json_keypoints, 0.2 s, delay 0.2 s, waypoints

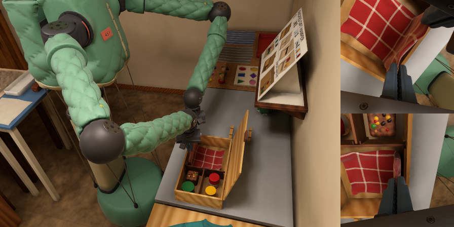R 552 -219 136, 0 11 -99, -98 -21 -2, 3. L 549 -125 145, 0 -11 -99, -93 -37 4, 3. Base. Camera 800 -1072 1129, -27 71 -65, 96 28 -10
{"right": {"points": [552.0, -231.8, 255.7, 562.9, -216.4, 136.6, 540.4, -221.2, 136.2]}, "left": {"points": [548.5, -112.2, 264.4, 538.0, -129.0, 145.5, 559.4, -120.6, 144.7]}, "base": [0.0, 0.0, 0.000]}

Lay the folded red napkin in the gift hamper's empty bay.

{"right": {"points": [608.3, -233.5, 226.8, 619.6, -218.2, 107.6, 595.8, -223.7, 107.2]}, "left": {"points": [614.5, -113.1, 231.7, 603.9, -130.2, 112.7, 626.4, -121.1, 111.9]}, "base": [-0.1, 0.5, 0.000]}
